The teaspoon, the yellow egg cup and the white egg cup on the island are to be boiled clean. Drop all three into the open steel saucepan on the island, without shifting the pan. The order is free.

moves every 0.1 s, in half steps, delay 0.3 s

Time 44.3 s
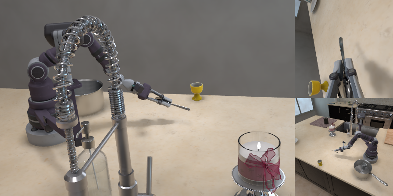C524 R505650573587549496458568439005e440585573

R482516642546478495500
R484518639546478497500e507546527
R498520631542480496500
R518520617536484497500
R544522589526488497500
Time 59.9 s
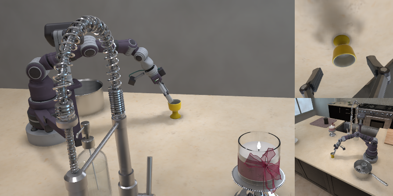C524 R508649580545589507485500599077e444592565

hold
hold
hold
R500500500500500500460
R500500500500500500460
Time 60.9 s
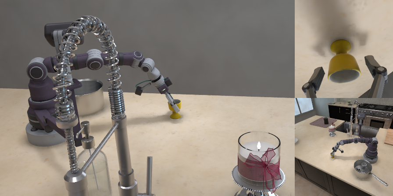C524 R512658581545589507485500599068e446605571

R500500500500500500490
R500500500500500500490
R500500500500500500490
hold
hold
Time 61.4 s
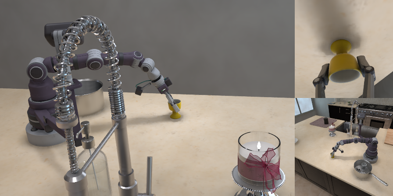C524 R512658581545589507485500599048e446605571

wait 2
R498476500
R496450499e497466496
R490414500
R482388503
R464376513500498500500
R443380523500496502500
R416402538498492502500
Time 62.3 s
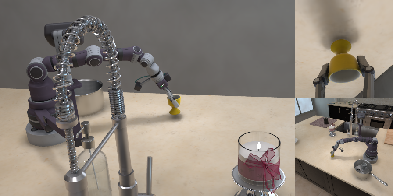C524 R512652580545589507485500599048e446600570

R394426551498490500500
R379454560498488500500
R372476563498486500500
R368492566498486502500
R366500566500488502500
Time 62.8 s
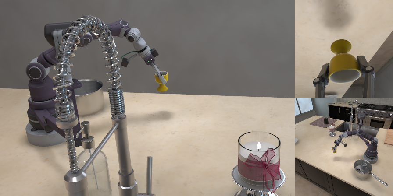C524 R500630586545589508482500598048e438580565

R366502566500488502500e458466504
R366502566500488502500e464474513
R368502568500488502500
R368500568500486502500
R368500568500486502500
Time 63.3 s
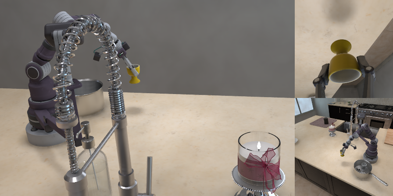C524 R473627600544589512474500597048e427568561

R368502568500488502500
R370504567500488502500
R378506564500488502500
R403516549
R433526533500494502500
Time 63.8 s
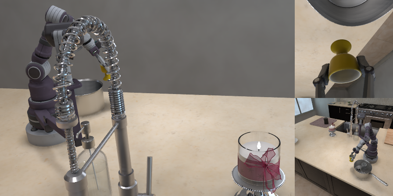C524 R447627613543589515465501594048e420564568

R463524517
hold
hold
hold
hold
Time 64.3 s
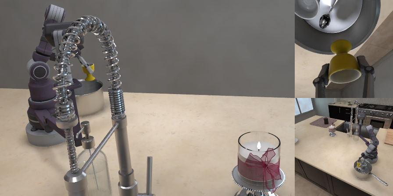C524 R429630623542589518460500592048e418566579

R496520503
R493540503
R491566504502500500500
R493582503
R496590501e527554556
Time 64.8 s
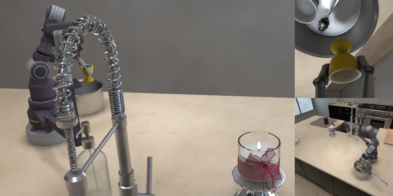C524 R428632623541589518460500592048e418566580

R498586500e525558554
R498572500
R498554500
R500542500
R500532498
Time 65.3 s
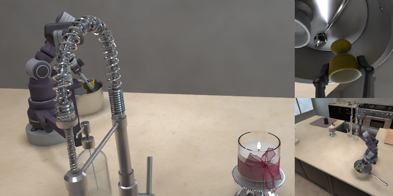C524 R427649624542589518460500592048e423575590

R500522498
R500510498500500500515
R500504500500500498511
hold
hold
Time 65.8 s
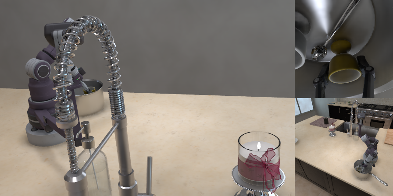C524 R427656624542589518460500592048e424581595

hold
hold
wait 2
R498478498500500502500
R498454498498498502500
R497420496
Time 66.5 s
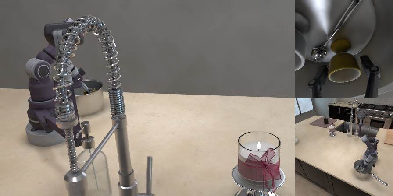C524 R427657624542589518460500592059e424582595

R499398494498500502533
R507384482497500505500e477426411
R518382468494498509500e475432393
R534398453491496516500e483450387
R544416443489494518500e497472397
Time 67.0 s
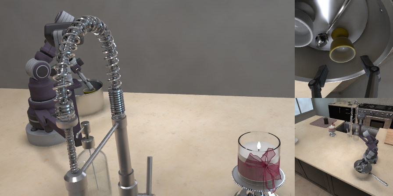C524 R427644623541590518460500591059e422574589

R552426433486492523500e503488408
R559426426485492527500e499494421
R562424419485492529500
R562424419485492529500
R555432426487494527500
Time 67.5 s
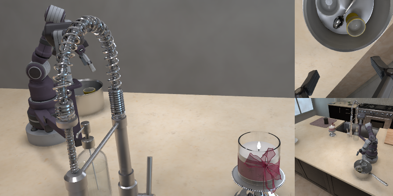C524 R434625613529595513456501590091e420564568

R546444440490494522500
R533460459493496516500
R520476476
hold
hold
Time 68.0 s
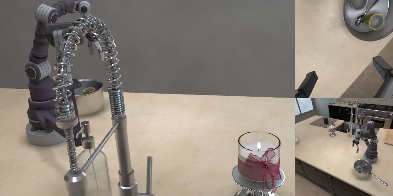C524 R445611598509599505452500588092e415562562

hold
hold
hold
hold
hold
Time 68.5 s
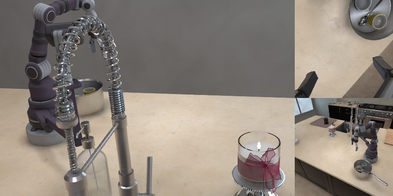C524 R447609596507600504451500587092e413561564

hold
hold
hold
hold
hold
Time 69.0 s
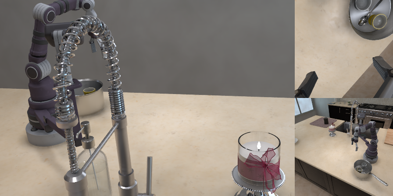C524 R447609596507600504451500587092e413561564

done
